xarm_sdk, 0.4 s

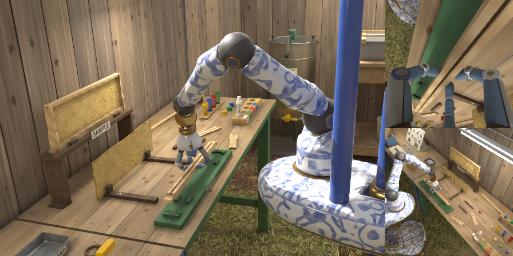R 484 103 66, 7 -16 -98, 95 32 2, 27, tips 0 -27 133, 15 11 131, -16 11 131. Base. Camera -415 1164 726, 60 -72 -35, -78 -62 -6
arm.set_servo_cartesian([483.8, 103.0, 66.3, 179.0, 10.1, 108.4])
arm.set_gripper_position(161)
arm.move_thumb(0.0, -26.7, 132.8)
arm.move_index(14.9, 10.7, 131.4)
arm.move_middle(-15.9, 10.9, 131.1)
base.move(0.0, 0.0, 0.0)

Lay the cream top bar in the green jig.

arm.set_servo_cartesian([469.6, 98.6, 51.8, 179.4, 10.2, 108.4])
arm.set_gripper_position(73)
arm.move_thumb(0.0, -17.4, 129.1)
arm.move_index(14.9, 2.8, 129.4)
arm.move_middle(-15.9, 3.9, 129.1)
